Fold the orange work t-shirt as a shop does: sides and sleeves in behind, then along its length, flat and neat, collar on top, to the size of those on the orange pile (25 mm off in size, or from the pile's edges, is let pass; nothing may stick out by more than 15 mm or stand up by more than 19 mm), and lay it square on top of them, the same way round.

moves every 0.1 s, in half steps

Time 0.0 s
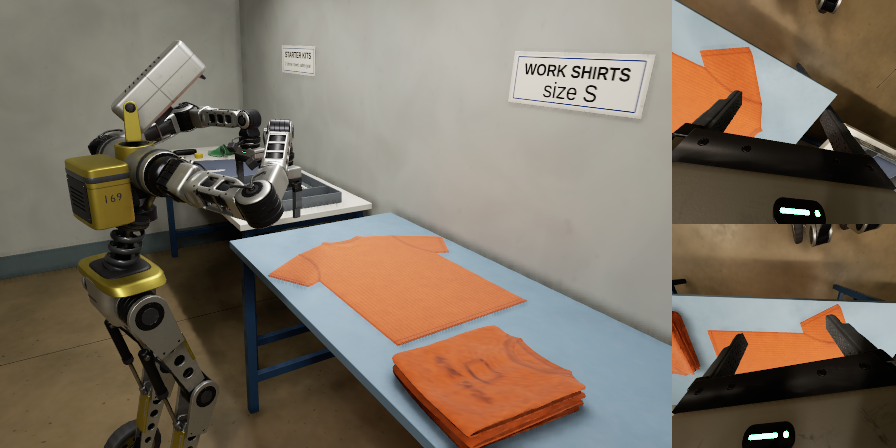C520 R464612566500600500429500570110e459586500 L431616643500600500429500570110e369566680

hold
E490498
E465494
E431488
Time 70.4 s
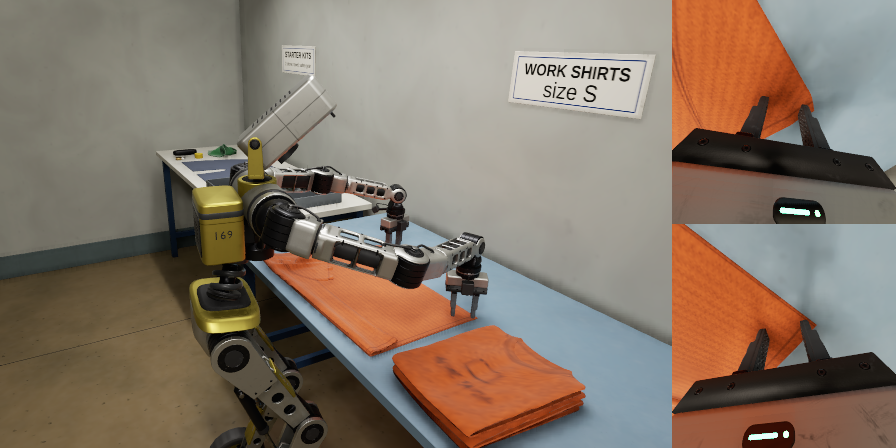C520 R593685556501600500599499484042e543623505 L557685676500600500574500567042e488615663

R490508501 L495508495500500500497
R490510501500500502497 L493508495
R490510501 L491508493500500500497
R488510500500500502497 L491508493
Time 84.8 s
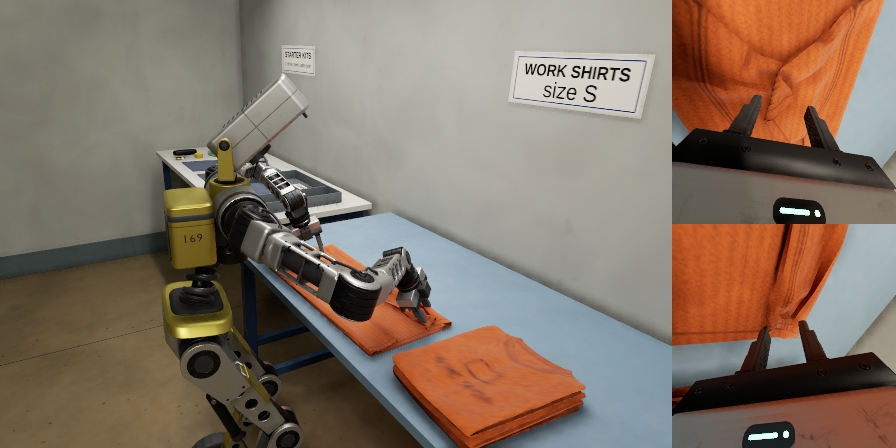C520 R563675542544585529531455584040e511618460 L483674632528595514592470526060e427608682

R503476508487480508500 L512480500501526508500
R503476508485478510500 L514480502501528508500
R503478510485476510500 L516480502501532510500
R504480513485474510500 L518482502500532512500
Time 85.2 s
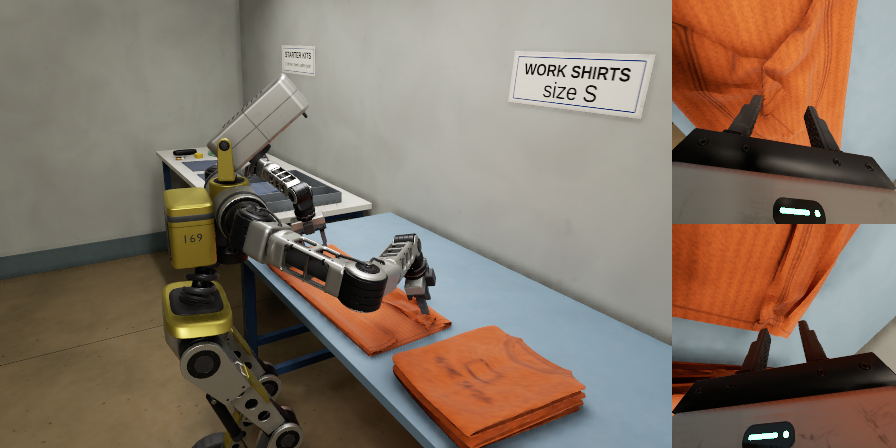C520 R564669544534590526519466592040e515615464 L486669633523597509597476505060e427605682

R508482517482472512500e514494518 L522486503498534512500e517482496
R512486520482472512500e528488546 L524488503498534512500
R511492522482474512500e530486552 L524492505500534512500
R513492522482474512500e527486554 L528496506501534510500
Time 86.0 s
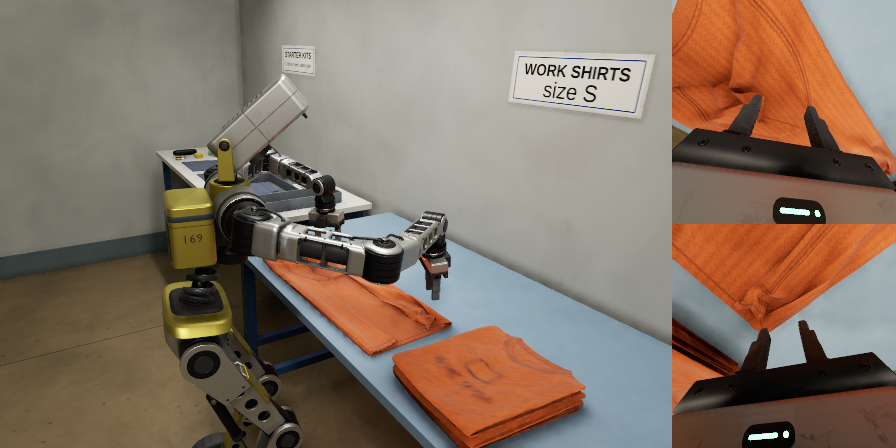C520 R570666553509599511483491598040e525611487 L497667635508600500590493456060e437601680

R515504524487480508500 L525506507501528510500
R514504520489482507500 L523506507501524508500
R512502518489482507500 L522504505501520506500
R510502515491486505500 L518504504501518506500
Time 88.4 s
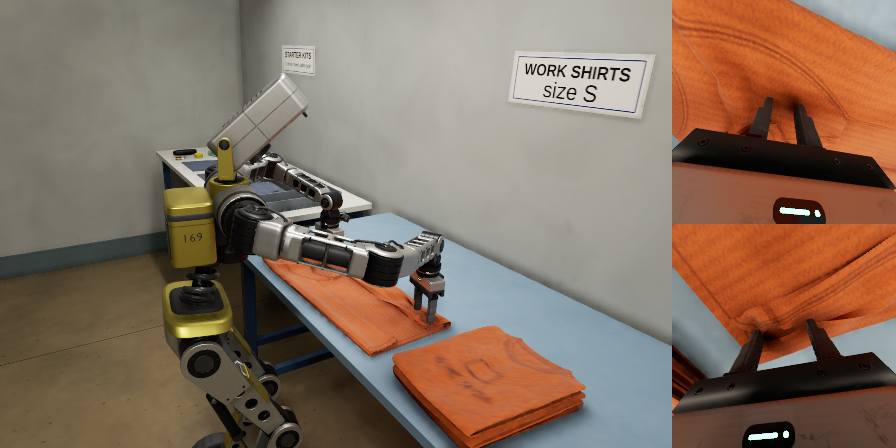C520 R564683552500600500465500594060e526617492 L494681637495600497558501418030e440607679

R485502488 L477500489498500504500
R483500490 L477500489
R485500488 L477500489498500504500
R485500488 L477502491498500504500
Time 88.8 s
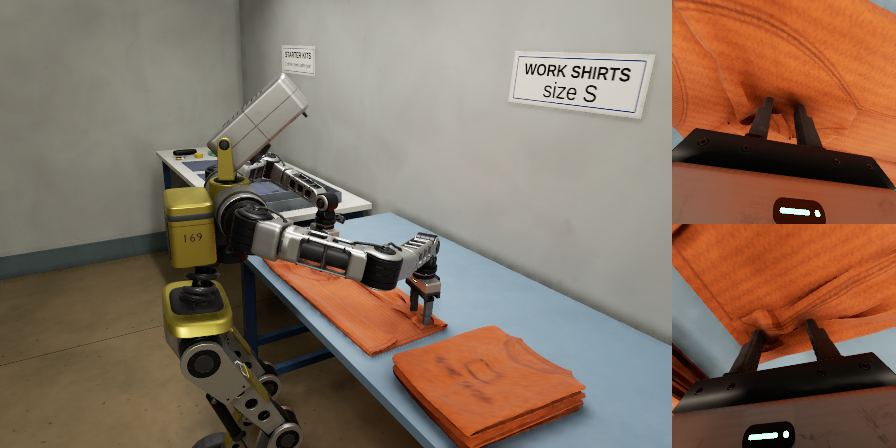C520 R561683550500600500465500594060e525617488 L489681635493600496558501418030e438607679

R485502488 L477502491498500504500
R485500490 L475500491498500504500
R485500490 L475500489498500504500
R485500488 L477500489498500504500
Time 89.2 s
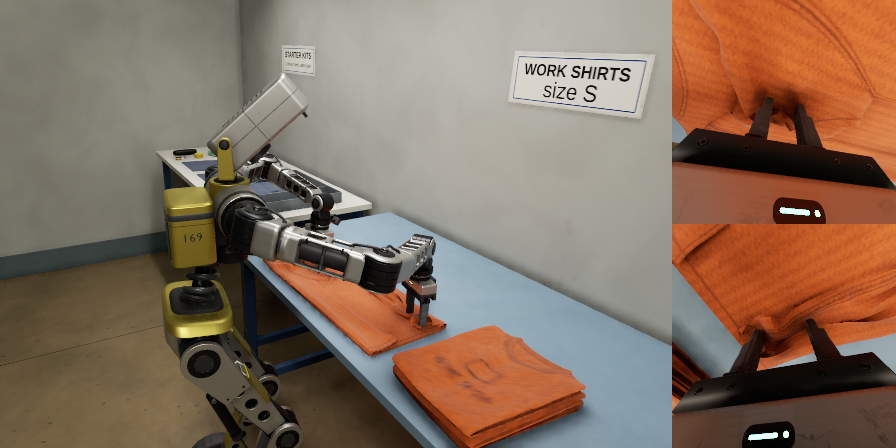C520 R558683547500600500465500594060e524617484 L484682632490599494558501418030e436608680

R485502488 L477500489498500504500
R487500488 L477500489498500504500e496494501
R487500490498500500500 L477500489499500504500
R485500490 L477500491499500504500
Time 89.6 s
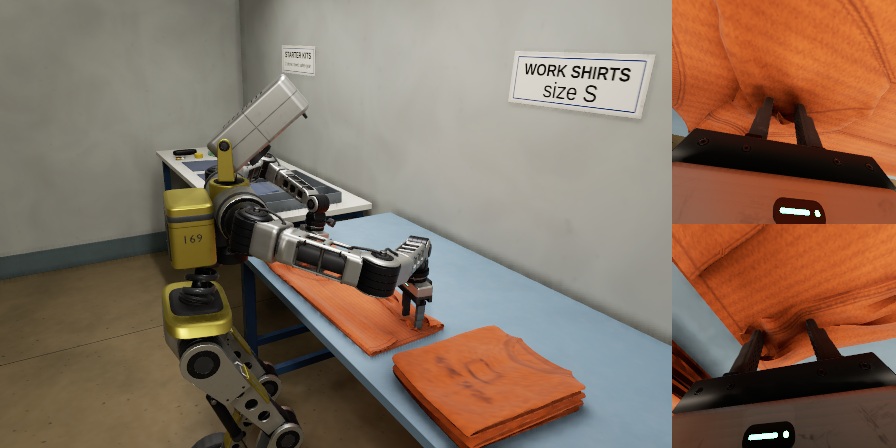C520 R555683545500600500465500594060e523617481 L479682630487599493558501418030e435607681

R485500488 L477500491498500504500
R485502488 L477502491498500504500
R485502490 L477500489498500504500
R485500490 L477500489498500504500
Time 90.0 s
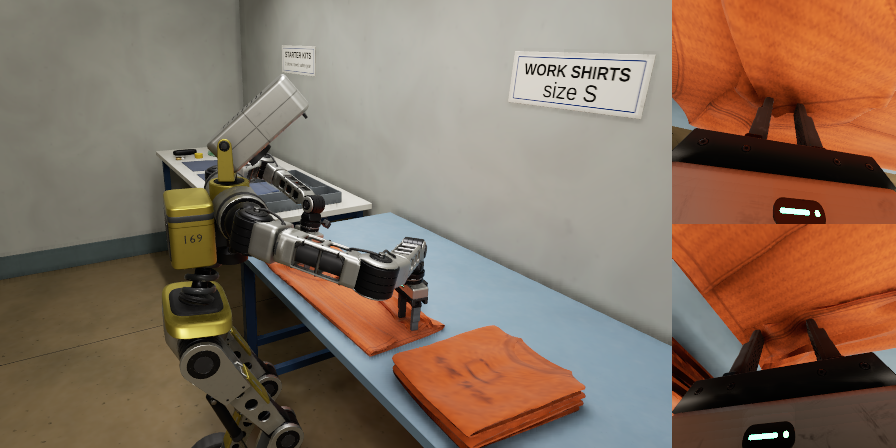C520 R551683542501600500465501594060e522617478 L474682628485598491558502418030e433608681

R485500490 L477500489498500504500
R485502488 L477502491498500504500
R485502488 L477502491497500506500
R485500488 L477500489
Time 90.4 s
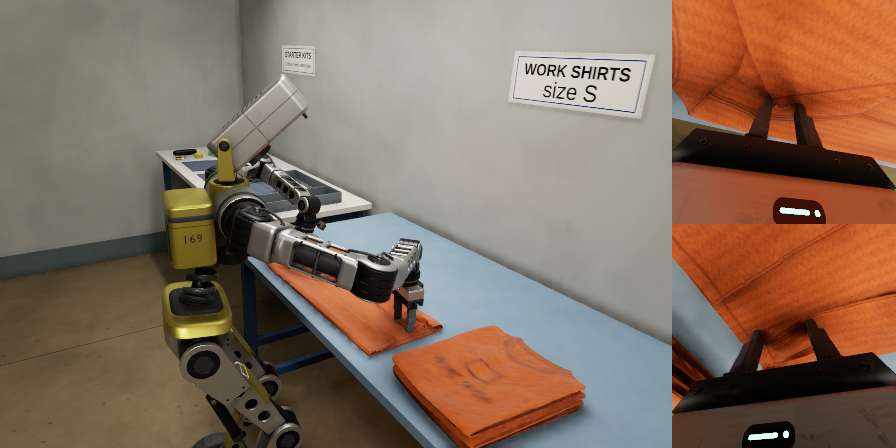C520 R548684540501600500465501594060e520617475 L469682626482598489558502418030e431608682

R485500488 L475500489498500504500
R485500490 L477498489498500504500
R485492488500506500500 L485484490500498502500
R484482486500510500500 L493466491502496498500
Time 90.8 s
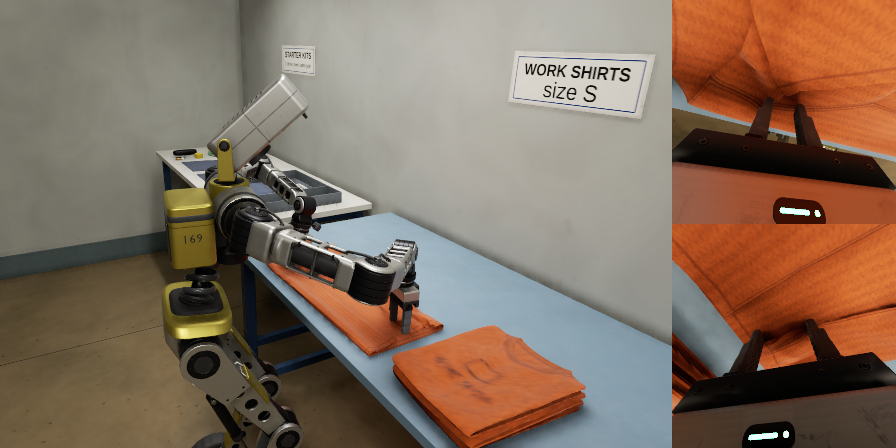C520 R545683537501600500467501594060e519616471 L464681623480597488558502419030e429608682

R482474484500512500500 L499454490502494496500
R478470481500516500500 L507450489504492497500
R477468477500518500500e490492485 L520450488504492499500e521472495
R475466473500518500500e482480467 L534450488504492499500
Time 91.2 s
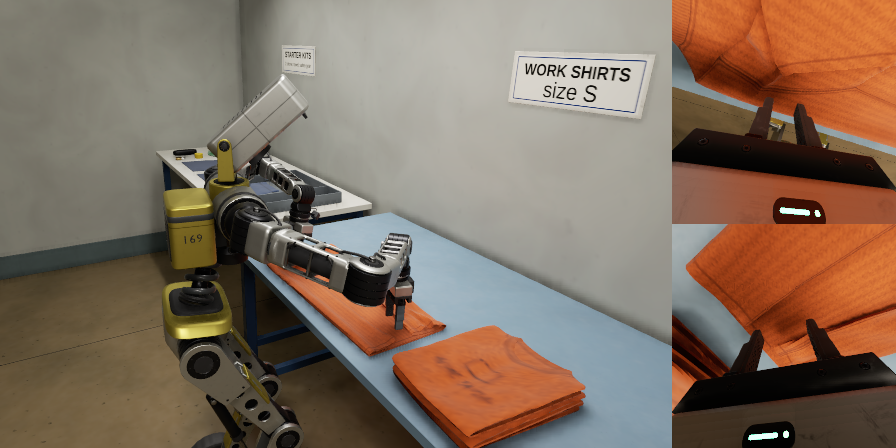C520 R540677533501600499478501597060e516614466 L466670621483598490562503422030e431603682

R474468470502518500500 L546452490504490497500
R474468470502518500500 L554456491504490497500
R476472471500518502500 L558464491502492496500
R479474473500516502500 L559466493502492496500
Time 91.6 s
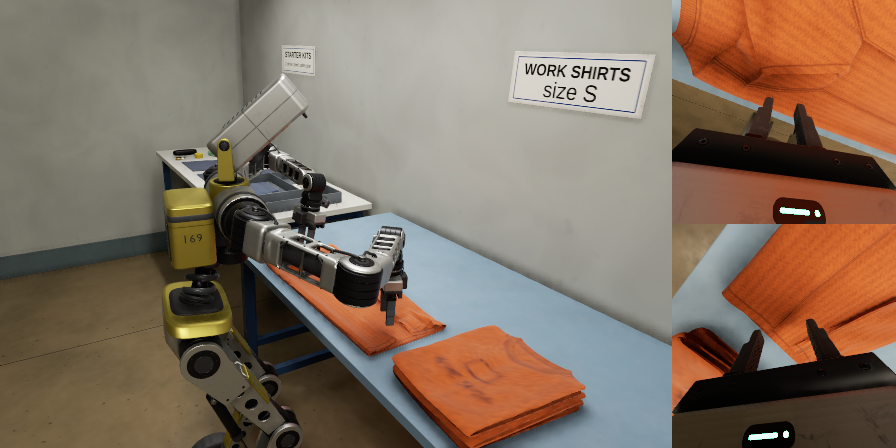C520 R535670527501600500491500600060e511610458 L477660619486599492568504426030e439598679

R481478477500514500500 L553472495502492496500
R484482480498510500500 L545478496502494496500
R489490489498506502500 L526488499502498498500
hold
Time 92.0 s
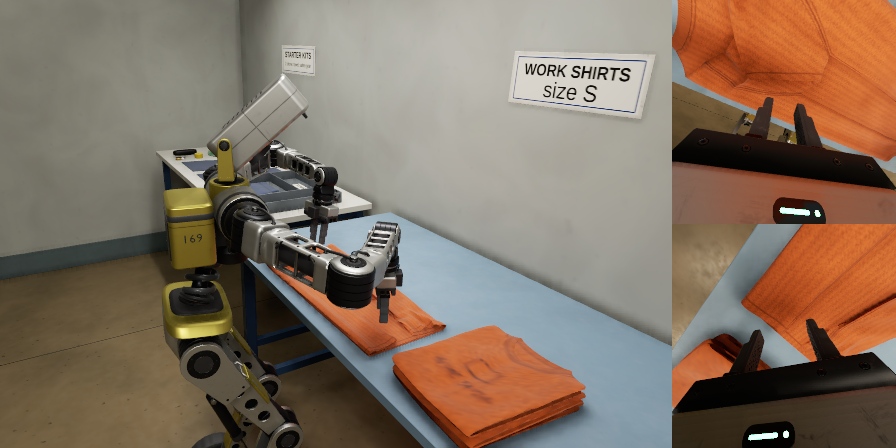C520 R531666523501600499499501600060e508608455 L487655618488599493571504429030e445596676

R500500500500500500500
hold
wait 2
R500500502
B500500499
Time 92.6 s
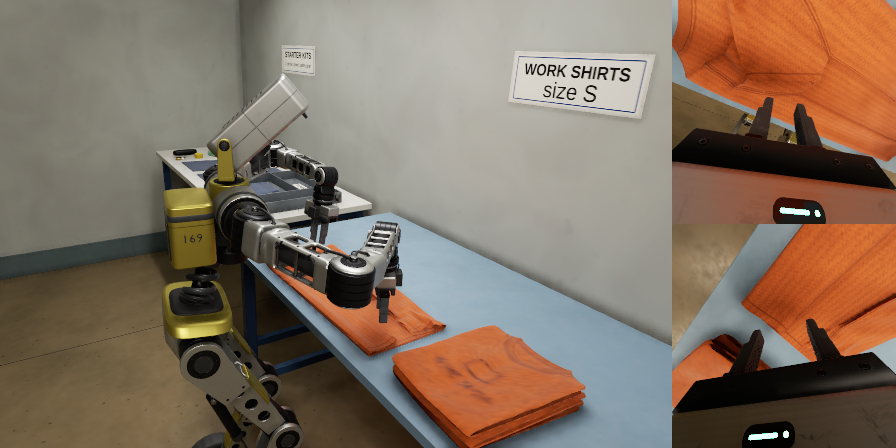C520 R531666523501600499499501600060e508608455 L487655618488599493571504429030e445596676

R502500502 L500500498 B500500497
R502500502 L502500496 B500500496
R501500504500498500500 L502500496500502500500 B500500494
R501500506 L502500498 B500500493
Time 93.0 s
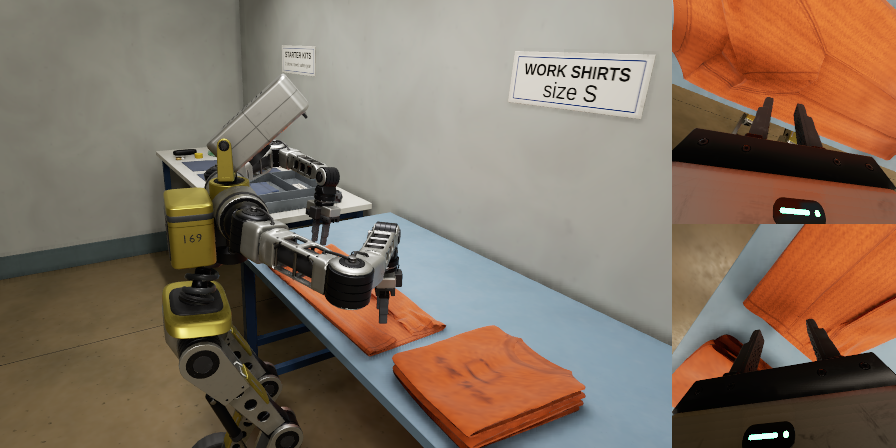C520 R531666522501600499500501600060e507609454 L488655617488599493569504428030e448596675

R503500508500498500500 L504500496 B500500492
R503500510500498500500 B500500491
R503500512500496500500 L502500496500502500500 B500500489
R503500514 L502500496 B500500488
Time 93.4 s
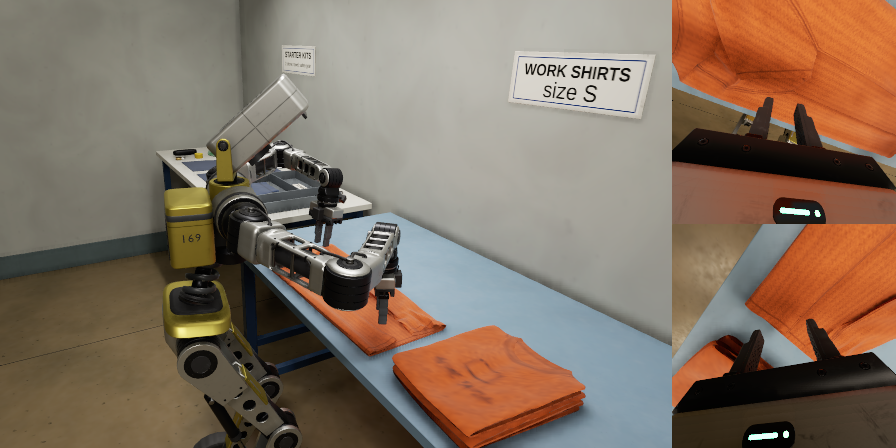C520 R531666521500600499501501600060e506609454 L490655614488599494566504425030e452596674

R505500514502496500500 B500500487
R507500517502494500500 L502500498 B500500485
R505500520500494500500 L502500498500502500500 B500500484
R505500522500494500500 L502500496 B500500483
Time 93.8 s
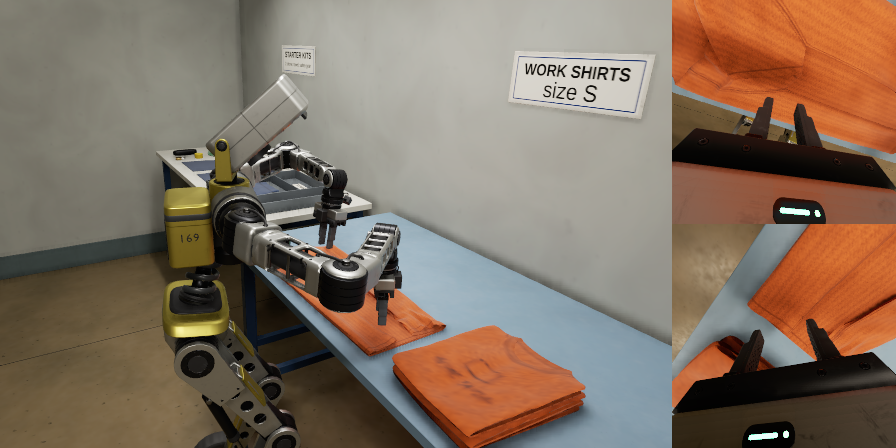C520 R530666520500600500502500600060e504609453 L494655610487599495562504422030e458596672

R507500524500494500500 L502500498 B500500482
R507500524500494500500 L502500498 B500500481
R508500526500494500500 L502500498 B500500481
R508500528500492500500 B500500480
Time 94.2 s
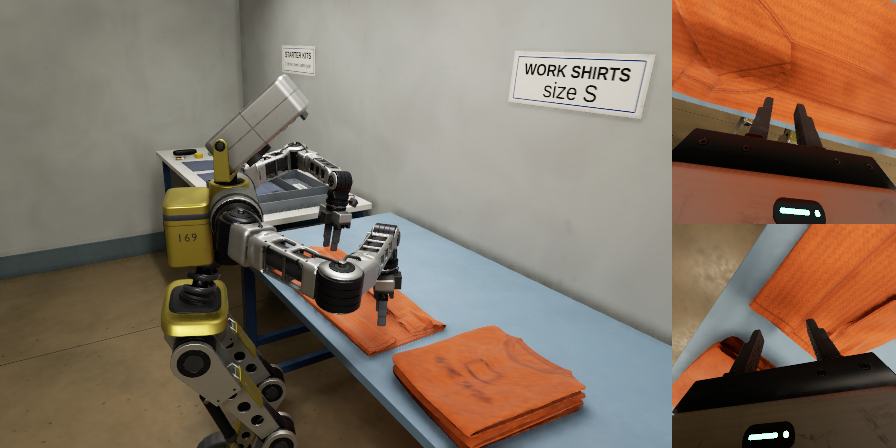C520 R530666519500600500503500600060e502610453 L497655605487599495557504418030e465596669

R508500528500492500500 L502500498500502500500 B500500479
R509500530500492500500 B500500478
R509500532500492500500 L502500498 B500500478
R510500531500492498500 L500500498 B500500477
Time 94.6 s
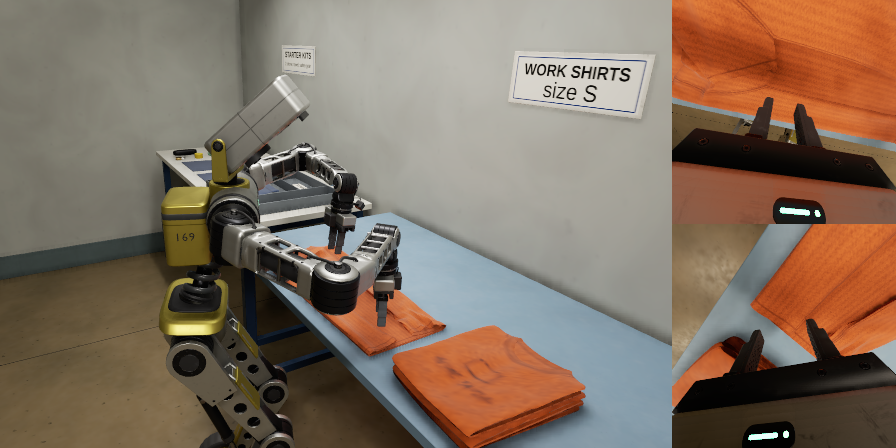C520 R530666519500600500503500600060e501611453 L501655600487599496551504414030e473596666

R509500533500492498500 L500500498 B500500476
R509500533500492500500 B500500476
R510500535500490500500 L502500498 B500500476
R511500537500490500500 B500500476
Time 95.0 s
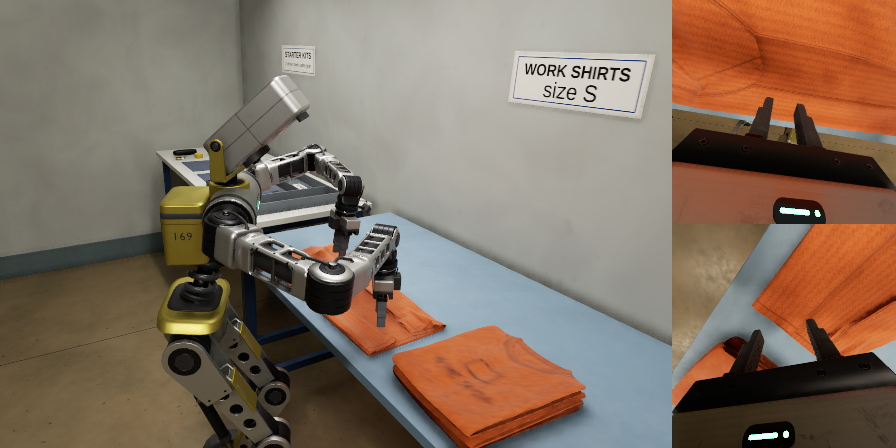C520 R530666518501600499503501600060e498611453 L504655593487599497544504410030e482596661

R512500537500490500500 B500500476
R510500537500490500500 B500500476
R511500535500490500500 B500500475
R511500534502490500500 B500500475
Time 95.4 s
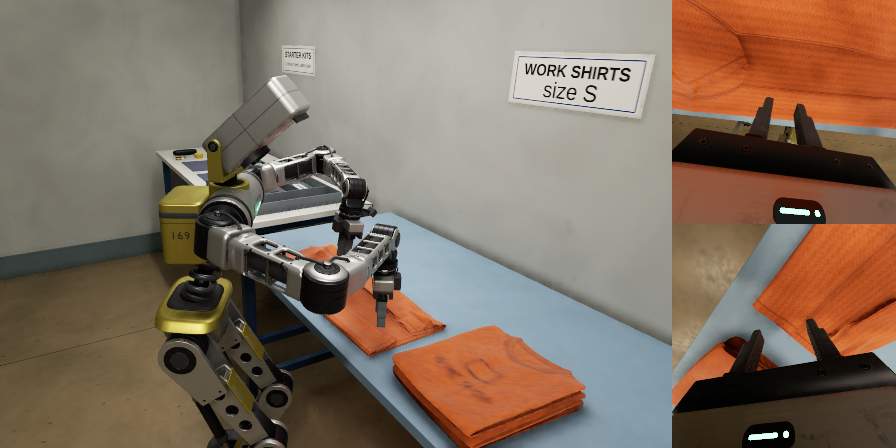C520 R530666518500600499504501600060e496612455 L507655587486599498537504407030e490596656

R511500537502492500500 B500500476
R510500539500492500500 B500500476
R510500537500490500500 B500500477
R510500535500490500500 B500500477
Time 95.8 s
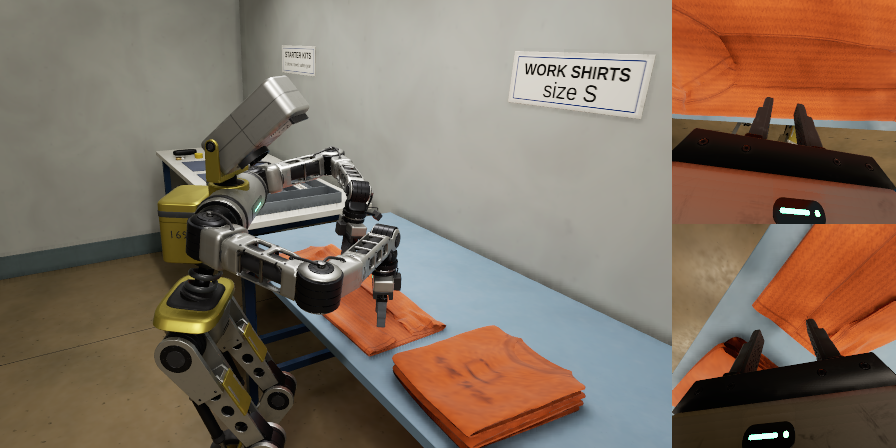C520 R530666518500600500504500600060e493612456 L509655581486599499531504405030e497596651

R511500534500490500500 L501500502 B500500477
R511500534499490498500 B500500478
R510500535499492498500 L499500503 B500500479
R510500533500492500500 B500500479
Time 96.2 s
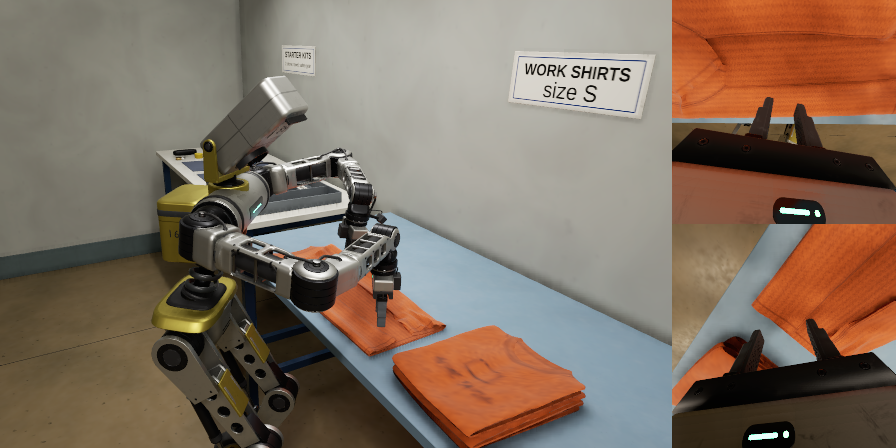C520 R530666518501600499504501600060e491612458 L511655575486599500524504403030e504596646

R510500531500492500500 B500500480
R508500531500492500500 L500500500 B500500481
R509500531500492500500 L499500503 B500500482
R508500529500492500500 L500500504500498500500 B500500483
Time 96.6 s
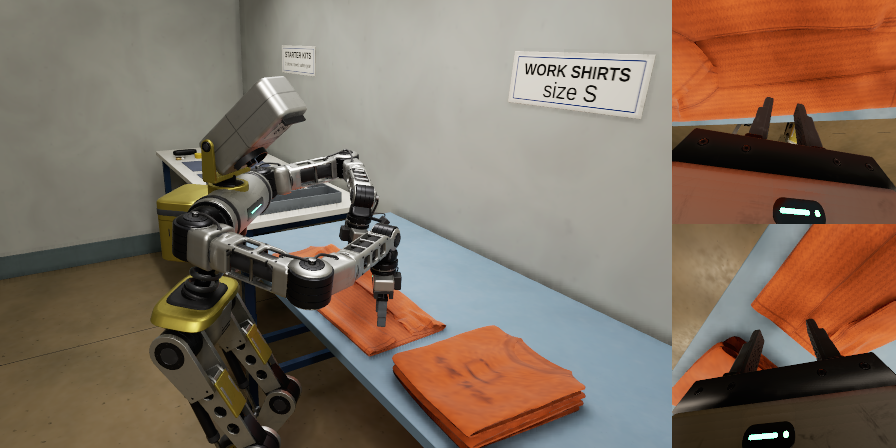C520 R530666519500600499503501600060e488612460 L512655570486599501519504402030e509596641

R508500527502492499500 L499500503 B500500484
R508500525502494499500 L499500503 B500500485
R507500523500494500500 L499500503 B500500486
R507500523500494500500 L500500504 B500500488
